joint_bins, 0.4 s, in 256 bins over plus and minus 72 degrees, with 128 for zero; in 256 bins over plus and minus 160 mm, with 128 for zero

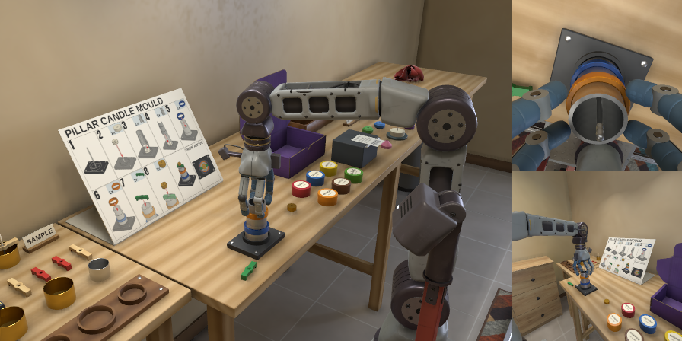R joints -19 -4 101 0 83 90, 652 128 106, 0 0 -100, 34 -94 0, 45, tips 19 -30 146, 18 30 145, -18 30 145, -18 -31 146. Torso joints 34. Base. Camera 55 976 695, 52 -74 -43, -82 -58 0

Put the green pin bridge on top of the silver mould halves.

127 124 126 128 127 130 127 128 121 128 128 133 128 128 134 128 128 121 128 128 128 128 128
